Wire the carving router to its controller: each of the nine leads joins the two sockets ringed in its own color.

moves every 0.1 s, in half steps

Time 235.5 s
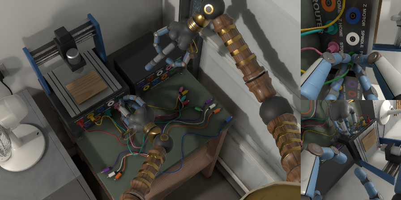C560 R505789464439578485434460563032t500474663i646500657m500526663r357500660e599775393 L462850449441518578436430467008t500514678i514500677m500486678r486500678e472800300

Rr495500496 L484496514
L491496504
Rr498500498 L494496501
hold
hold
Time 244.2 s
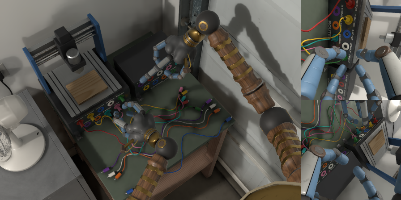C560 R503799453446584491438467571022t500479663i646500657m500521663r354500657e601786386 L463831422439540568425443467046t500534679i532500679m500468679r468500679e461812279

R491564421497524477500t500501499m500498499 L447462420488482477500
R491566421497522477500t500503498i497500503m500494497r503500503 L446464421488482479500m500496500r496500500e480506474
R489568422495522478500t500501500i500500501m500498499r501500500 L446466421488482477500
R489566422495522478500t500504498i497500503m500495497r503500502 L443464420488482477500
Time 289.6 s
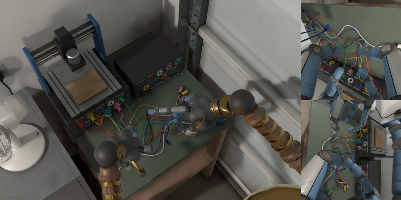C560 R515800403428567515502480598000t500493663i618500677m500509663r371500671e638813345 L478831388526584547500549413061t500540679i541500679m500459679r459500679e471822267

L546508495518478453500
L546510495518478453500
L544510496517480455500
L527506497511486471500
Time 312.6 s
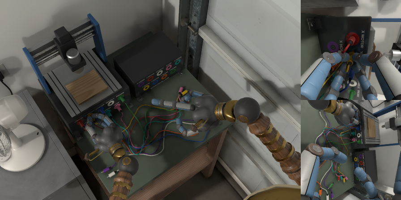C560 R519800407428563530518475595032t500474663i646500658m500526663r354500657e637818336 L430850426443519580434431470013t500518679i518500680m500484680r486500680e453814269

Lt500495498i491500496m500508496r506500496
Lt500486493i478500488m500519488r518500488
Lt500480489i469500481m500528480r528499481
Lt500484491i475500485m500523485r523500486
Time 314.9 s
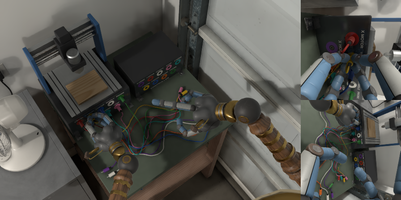C560 R519800406428562530518475595032t500474663i646500658m500526663r354500657e636818336 L430850428443519580435430470008t500515677i515499678m500487678r489499678e453812272

L498498495
L501496493
hold
hold
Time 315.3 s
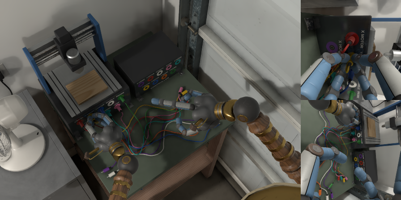C560 R518800407428563530518475595032t500474663i646500658m500526663r354500657e637818336 L430849427443519580435430470008t500515678i515499679m500487678r488499678e453814270

Lt500481489i470501480m500528481r527501481
Lt500486492i476501485m500522486r521501486
hold
L497498499
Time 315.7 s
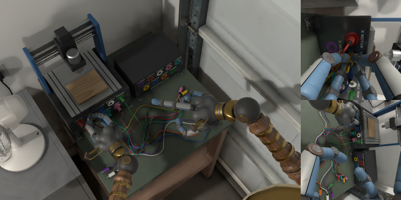C560 R519800407428563530518475595032t500474663i646500658m500526663r354500657e637818336 L430849427443519580435431470008t500515678i515499679m500487679r488500678e453814270

L492500506
L491500508t500487493i478501487m500520488r519500488
Lt500494496i488501493m500509493r508500494
L493498503t500503500i501501499m500497499r496500500
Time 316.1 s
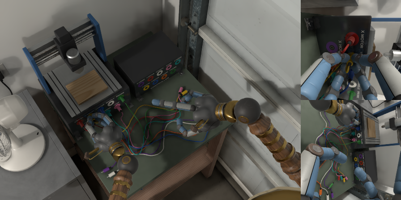C560 R519800406428563530518475595032t500474663i646500658m500526663r354500657e637818336 L430849427443519580435431470009t500515678i516498679m500486679r488499678e453813271

L497498497t500505501i505502500m500493500r492501501e493496503
L499498494t500506502i505502501m500493501r492501502
Li505502500m500494501r494501501
L511490484t500501500m500496501r498500500
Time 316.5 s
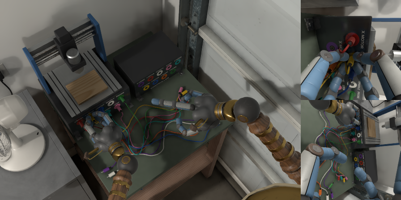C560 R518800407428563530518475595032t500474663i646500658m500526663r354500657e637818336 L430850427443519580434431470022t500520679i520500679m500479679r480500679e452813270

L524482465499498498500i502501500
L531470451498496496500m500501500
L531458447497494493500
R490516493498496490500t500506500m500495500 L524444450493488488500i499500500m501505498
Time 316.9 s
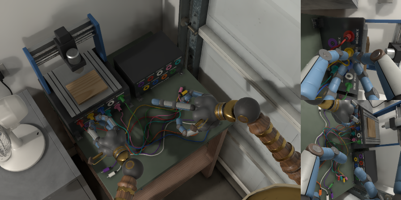C560 R519800407428563530518475595032t500474663i646500658m500526663r354500657e637818336 L436844419442522578433432470026t500521679i522501679m500475681r479500679e454818262

R475550487494488472500 L510430454487480481500i498499500m501506497
R462574484493482459500t500506500m500495500 L496424456484476474500t500506500i505499500m500496499r494500500e490488522
R460580483493482455500t500504500m500495500 L481420458480470469500t500512500i511499500m500489500r488500500
R459578481493482455500t500502499m500498499r501500500 L471414458478466464500t500516500i516500500m500483500r484500500
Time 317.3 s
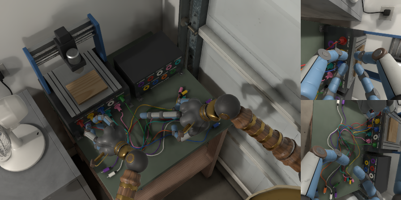C560 R512815404444581519500478598019t500482663i646500658m500520663r354500657e634810353 L435829408435542564427441465032t500527679i526500679m500475678r474500678e453817264

R460576478491480456500t500504497i498500502m500494496r504500503e445448594 L466410458477464462500t500514500i515500500m500485500r485500500
R462576478492482458500t500501499i500501500m500498499r500501500e438450587 L464410457474464461500
R463576481493482459500t500503499i498500501m500495498r501500502e426458574 L462410458473462459500
R463576481492484462500t500505497i495500504m500493496r506500505e418466558 L471428469479470468500
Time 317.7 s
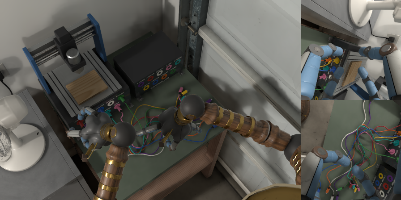C560 R505833400472596507480487597012t500484661i645500659m500516661r355500658e620800372 L427811398439570537423456454060t500540679i540500679m500460678r460500678e447805280

R465574480494486466500t500506496i491500507m500491494r508500506e419472544 L487462486489484485500
R468574481495486469500t500497502i503500497m500503503r497500497
R470572482497488473500i506500495
R476554486498492481500i509500493 L498496496500500500500
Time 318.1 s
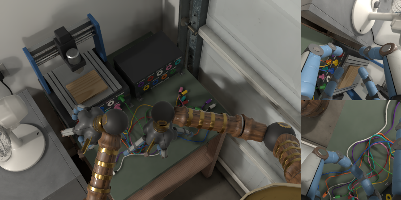C560 R498850396496600500469498595009t500485662i637500666m500514661r357500660e603795379 L426807397441575529423459451061t500541679i541500679m500460678r460500678e446800285

R490524491499496492500i506500495
Ri505500496
R501496497i505500495
hold
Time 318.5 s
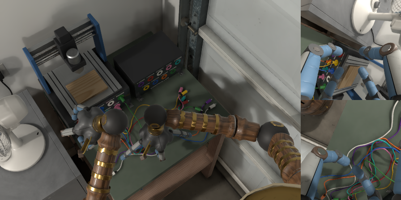C560 R497854395499600499467500594013t500484663i643500660m500516662r355500658e600795379 L425807396441576529423459452061t500541679i541500679m500460678r460500678e446800285

R498512496500502500500 L501498497
R495538493500504500500e492510492
R494556492502506499500e492516486
R494558492502508499500e490518483
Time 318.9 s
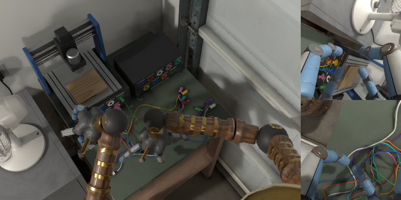C560 R496861395500600500470500595013t500483663i646500657m500516663r355500658e599797377 L425807396441576529423459452061t500541679i541500679m500460678r460500678e446800285

R496554491500508500500e491518484
R497546493
R498536496501502502500
R499524498 L499498498
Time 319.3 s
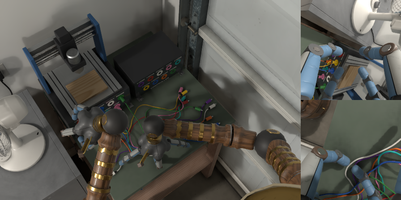C560 R495872394500600499473501596013t500483663i646500657m500516663r355500658e598801374 L425807396441576529423459452061t500541679i541500679m500460678r460500678e446800285

R500514500t500494500m500506500
R499504503t500490500m500511500
R499502503m500514502
R498500505m500513503
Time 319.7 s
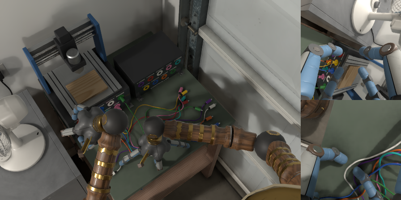C560 R495874394499600500474500596028t500475662i646500657m500522660r355500658e598802374 L425807396441576529423459451061t500541679i541500679m500460678r460500678e446800285

R498498505m500511504
R499498507m500509504
R500500504m500507504
Rm500506504
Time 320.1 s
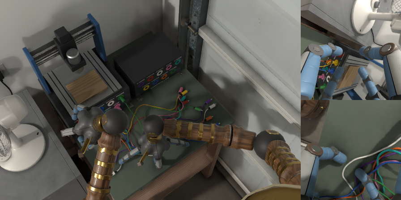C560 R495874396499600500474500596035t500474662i646500657m500528661r355500658e597801374 L425807396441576529423459451061t500541679i541500679m500460678r460500678e446800285

R500494500m500505505
R500486500
R501484497t500505500m500498501
R502488495t500510500m500489498
